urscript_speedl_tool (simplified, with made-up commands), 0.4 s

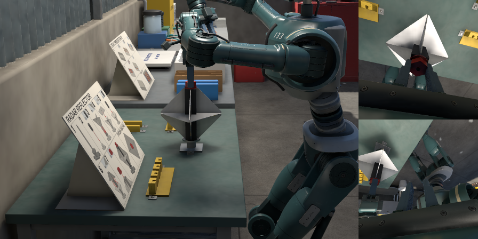R 116 311 2046, 35 83 -42, 76 1 65, 22. L 32 424 1827, 1 100 0, 6 0 100, 30. Base. Camera 664, -1 29 96, 100 2 0

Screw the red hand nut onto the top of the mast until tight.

right: speedl(in_tool([0.000, 0.000, 0.000, 0.00, 0.00, 0.00]), a=5)
right: rq_move(204)
left: speedl(in_tool([-0.001, -0.001, 0.000, 0.01, 0.02, 0.00]), a=5)
left: rq_move(138)
set_base([0.000, 0.000, 0.000])
